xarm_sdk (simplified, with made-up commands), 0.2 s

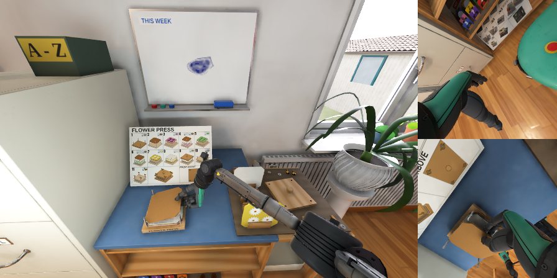R 532 90 875, -4 89 -45, 6 -44 -89, 0, tips 16 39 124, 24 54 125, 6 53 125, -10 43 56, -22 42 51. L 50 374 457, -34 19 -92, -94 -2 34, 96, tips 15 12 123, 21 -106 124, 4 -106 125, -13 -107 122, -28 -104 102. Base. Head -3 26. Camera 119 -5 1393, 87 -5 -50, -6 -100 0
right.set_servo_cartesian([531.8, 89.7, 875.2, -116.5, -1.9, 3.4])
right.set_gripper_position(0)
right.move_thumb(15.7, 39.4, 124.2)
right.move_index(24.0, 54.1, 124.9)
right.move_middle(6.4, 53.3, 124.9)
right.move_ring(-9.7, 43.0, 55.6)
right.move_little(-21.8, 41.7, 50.7)
left.set_servo_cartesian([50.0, 374.5, 456.6, 159.5, 10.6, -93.0])
left.set_gripper_position(850)
left.move_thumb(15.0, 12.0, 123.1)
left.move_index(21.1, -105.7, 124.2)
left.move_middle(4.0, -106.2, 125.3)
left.move_ring(-12.5, -106.9, 121.5)
left.move_little(-28.2, -104.4, 102.2)
base.move(0.0, 0.0, 0.0)
head.move(-3.4, 26.3)

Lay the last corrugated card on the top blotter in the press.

right.set_servo_cartesian([531.4, 85.2, 860.5, -116.6, -2.0, 3.3])
right.set_gripper_position(4)
right.move_thumb(17.2, 53.6, 119.1)
right.move_index(22.3, 48.7, 122.7)
right.move_middle(5.8, 46.3, 121.5)
right.move_ring(-9.8, 43.2, 55.4)
right.move_little(-21.2, 40.9, 51.4)
left.set_servo_cartesian([50.0, 374.4, 456.7, 159.5, 10.6, -93.0])
base.move(0.1, 0.2, 0.0)
